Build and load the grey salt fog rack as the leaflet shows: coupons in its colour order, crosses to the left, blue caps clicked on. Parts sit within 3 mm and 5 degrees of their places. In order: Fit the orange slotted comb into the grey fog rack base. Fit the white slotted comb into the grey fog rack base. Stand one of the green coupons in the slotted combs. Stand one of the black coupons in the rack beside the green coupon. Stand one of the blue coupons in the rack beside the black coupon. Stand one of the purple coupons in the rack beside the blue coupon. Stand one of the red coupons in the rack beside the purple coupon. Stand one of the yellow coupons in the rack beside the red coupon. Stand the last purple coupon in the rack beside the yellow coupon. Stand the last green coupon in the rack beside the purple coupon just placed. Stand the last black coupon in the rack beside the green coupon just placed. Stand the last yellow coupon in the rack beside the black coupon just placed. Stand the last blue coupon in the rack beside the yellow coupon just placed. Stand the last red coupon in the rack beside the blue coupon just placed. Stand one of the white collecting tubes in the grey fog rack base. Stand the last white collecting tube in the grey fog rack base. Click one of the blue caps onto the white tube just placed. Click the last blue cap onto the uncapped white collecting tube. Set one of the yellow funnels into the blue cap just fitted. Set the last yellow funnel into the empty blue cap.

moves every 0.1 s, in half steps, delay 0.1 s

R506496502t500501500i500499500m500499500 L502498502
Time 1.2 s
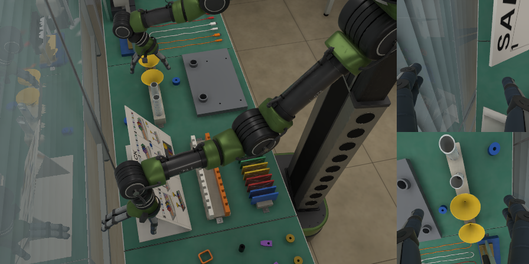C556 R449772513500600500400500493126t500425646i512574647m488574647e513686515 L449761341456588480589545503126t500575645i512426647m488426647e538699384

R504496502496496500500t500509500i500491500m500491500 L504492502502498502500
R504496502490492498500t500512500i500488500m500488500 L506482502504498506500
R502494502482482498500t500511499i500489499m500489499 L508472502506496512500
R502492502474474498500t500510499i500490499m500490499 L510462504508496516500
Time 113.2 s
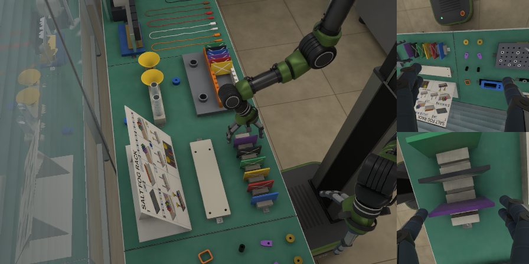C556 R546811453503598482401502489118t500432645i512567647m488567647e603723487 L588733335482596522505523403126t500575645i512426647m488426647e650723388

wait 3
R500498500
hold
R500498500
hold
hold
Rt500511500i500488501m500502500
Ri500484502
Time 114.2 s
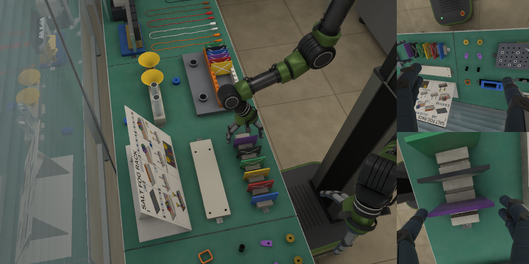C556 R546811453504598483401502489118t500432645i512567647m488567647e602722486 L588732335482596522505523403126t500575645i512426647m488426647e650723388

Ri500484502
Ri500487500
Rt500503500i500485500
Rt500506500i500482500
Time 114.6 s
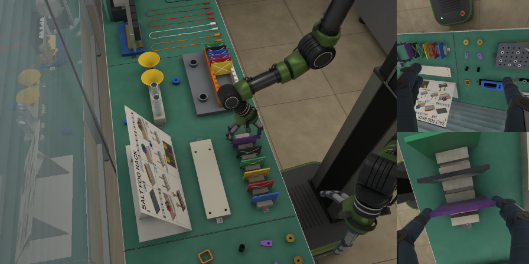C556 R546811453504598483401502489103t500441645i512554648m488569647e602722486 L588732335482596522505523403126t500575645i512426647m488426647e650723388

Rt500510501i500479500
Rt500513501i500477499
Rt500517502i500477499
Rt500520502
hold
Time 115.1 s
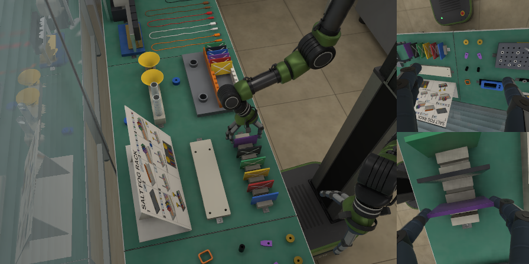C556 R546811453504598483401502489103t500440645i512551648m488569647e602722486 L588732335482596522505523403126t500575645i512426647m488426647e650723388

hold
hold
hold
R501500502
hold
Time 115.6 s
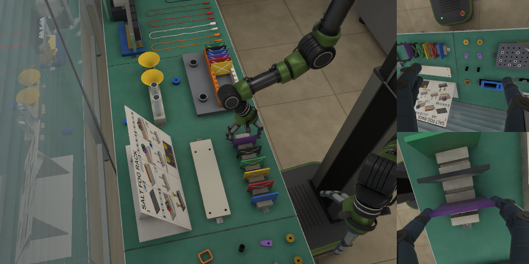C556 R546811453504598483401502489102t500442645i512553648m488569647e602722486 L588732335482596522505523403126t500575645i512426647m488426647e650723388

hold
R504490501499500506500
R504476501497500514500
R506452501495500528500
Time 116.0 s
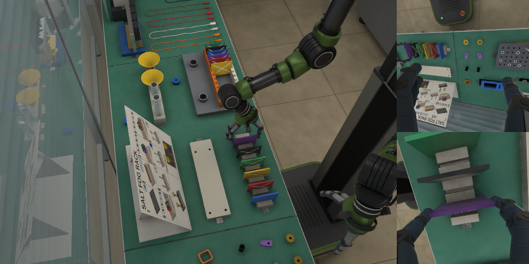C556 R546810453502598482401500489101t500442645i512553648m488569647e603723486 L588733335482596522505523403126t500575645i512426647m488426647e650723388

R505430503493502537500
R504410509492510541500
R500402516491522537500
R487410534490542524500
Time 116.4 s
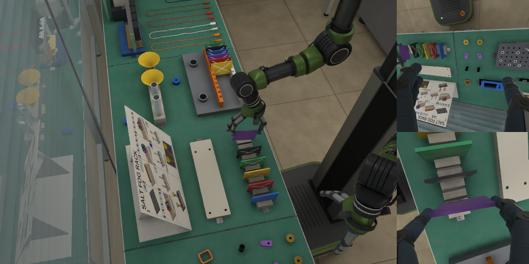C556 R546798454481596479402479493101t500442645i512553648m488569647e617723491 L588732335482596522505523403126t500575645i512426647m488426647e650723388

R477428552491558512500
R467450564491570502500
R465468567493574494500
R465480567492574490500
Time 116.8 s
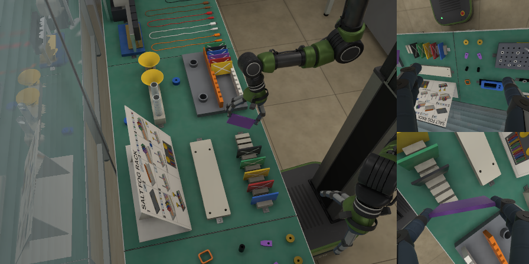C556 R542786463467593483408473527101t500442645i512553648m488569647e628722493 L588732335482596522505523403126t500575645i512426647m488426647e650723388

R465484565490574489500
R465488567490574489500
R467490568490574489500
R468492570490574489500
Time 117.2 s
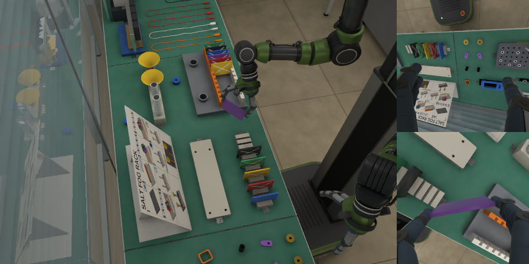C556 R535783475469595492428481566101t500442645i512553648m488569647e626723490 L588732335482596522505523403126t500575645i512426647m488426647e650723388

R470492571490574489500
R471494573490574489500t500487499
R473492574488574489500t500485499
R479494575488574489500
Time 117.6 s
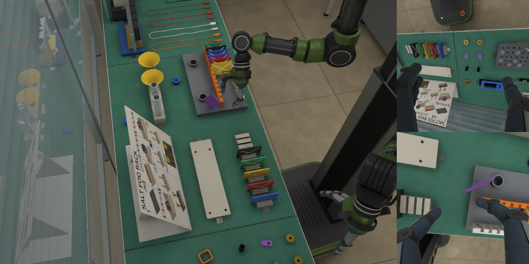C556 R529782487474596500463490592080t500451646i512529647m488569647e623723489 L588732335482596522505523403126t500575645i512426647m488426647e650723388

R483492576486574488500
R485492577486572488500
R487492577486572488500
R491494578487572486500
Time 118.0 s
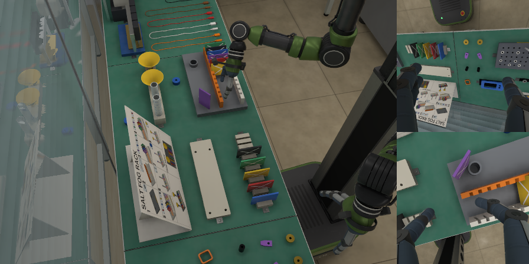C556 R526781500481598501506500600088t500444646i512528647m488569647e619723489 L588732335482596522505523403126t500575645i512426647m488426647e650723388

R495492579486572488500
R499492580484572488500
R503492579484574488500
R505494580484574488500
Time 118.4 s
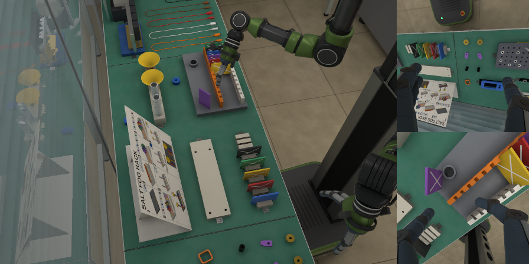C556 R525780514489599498548507588088t500443646i512528647m488569647e616723489 L588732335482596522505523403126t500575645i512426647m488426647e650723388

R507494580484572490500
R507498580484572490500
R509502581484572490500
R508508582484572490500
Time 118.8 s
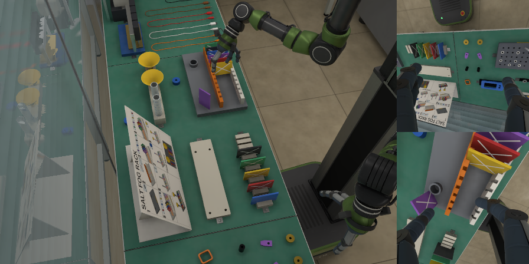C556 R526780528494599491581510558088t500443646i512528647m488569647e613723491 L588732335482596522505523403126t500575645i512426647m488426647e650723388

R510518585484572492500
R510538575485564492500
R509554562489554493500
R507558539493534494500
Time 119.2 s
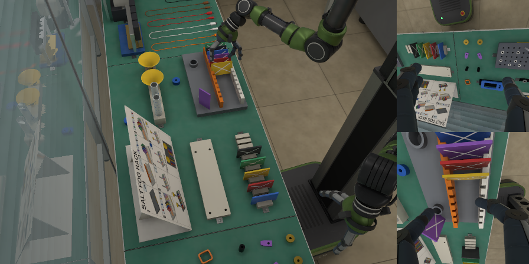C556 R527784542495598483598509519088t500443646i512528647m488569647e610723494 L588732335482596522505523403126t500575645i512426647m488426647e650723388

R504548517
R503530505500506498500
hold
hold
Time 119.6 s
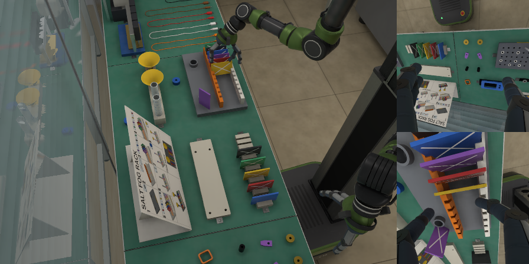C556 R527792545495598481599507508088t500443646i512528647m488569647e608723497 L588732335482596522505523403126t500575645i512426647m488426647e650723388

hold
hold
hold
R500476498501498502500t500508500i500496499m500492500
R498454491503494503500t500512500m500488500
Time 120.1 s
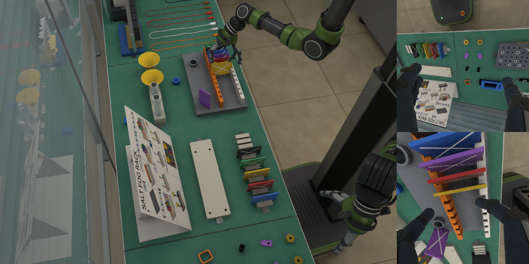C556 R528792545495598482600506508088t500443646i512528647m488569647e608723496 L588732335482596522505523403126t500575645i512426647m488426647e650723388

R489432460509482504500t500512500m500489500
R480424423515466506500t500512500m500489500
R469438385523450508500t500512500i500499500m500488500
R462458365529440509500t500512500m500489500
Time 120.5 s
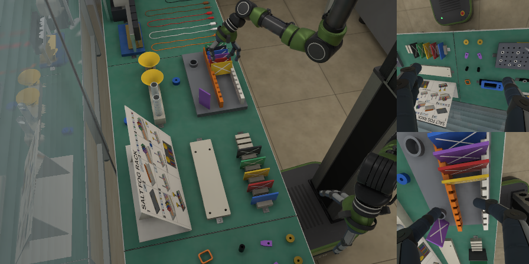C556 R526783539494599486598508517066t500457646i512525646m488556647e611723493 L588732336482596522505523403126t500575645i512426647m488426647e650723388

R459480352530434512500t500512500m500489500
R457494351530432512500t500510500m500488500
R456514355530434512500t500505500m500488500
R457534368526440511500t500504500m500488500
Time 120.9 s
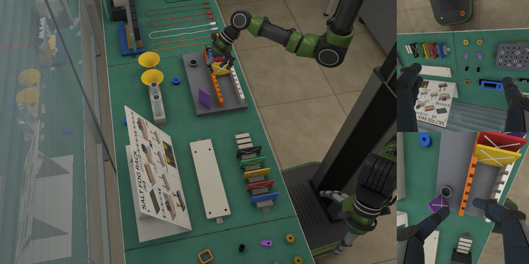C556 R518778515491600502584507553044t500471646i512524646m488541647e617723489 L588733335482596522505523403126t500575645i512426647m488426647e650723388

R464550404521456507500t500502500m500488500
R473556444513472505500t500504499i500498500m500498500
R485542476506486501500t500512496i500491498m500493498
R496522491t500501500i500500501m500498500
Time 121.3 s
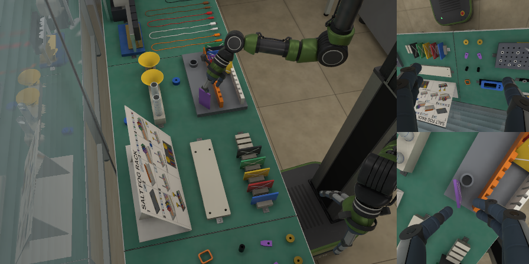C556 R511785497485598513565500576034t500475645i512524646m488529647e616723490 L588733335482596522505523403126t500575645i512426647m488426647e650723388

R500506498t500496501i500503501m500495500
hold
Ri500502500
hold
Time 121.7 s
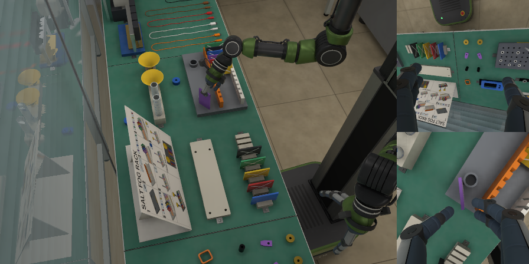C556 R510788496484598513563500577031t500476645i512523647m488525646e615723490 L588732335482596522505523403126t500575645i512426647m488426647e650723388

R500508502t500501500i500499500
R495526505500500502500t500509497i500493498m500494498
R494540507t500503500i500496500m500497500
R492548506t500507498i500494498m500494499
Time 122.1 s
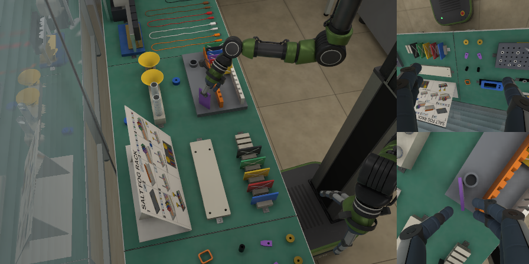C556 R510789496484598513563500578028t500477645i512522646m488523646e615723490 L588732335482596522505523403126t500575645i512426647m488426647e650723388

R494542507t500516494i500487496m500487496
R497532505t500501500i500498500m500499500
R499518504t500493503i500505502m500504502
hold
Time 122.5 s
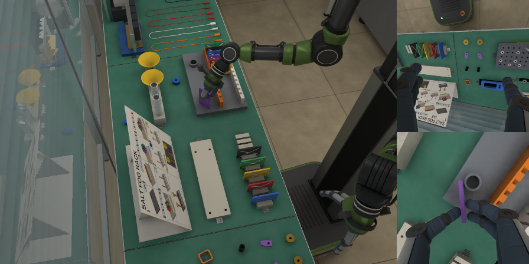C556 R509797497484598513563500577006t500489641i512512644m488513644e612723491 L588732335482596522505523403126t500575645i512426647m488426647e650723388

R502502500t500495502
hold
hold
Rt500505500i500495500m500495500
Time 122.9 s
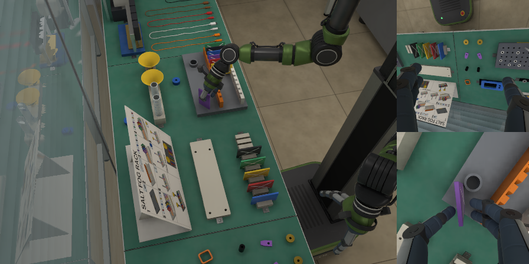C556 R509798498484598513563500577023t500479645i512520646m488520647e612723491 L588732335482596522505523403126t500575645i512426647m488426647e650723388

hold
Rt500505500i500495500m500495500
Rt500505500i500495500m500495500
Rt500505500i500495500m500495500
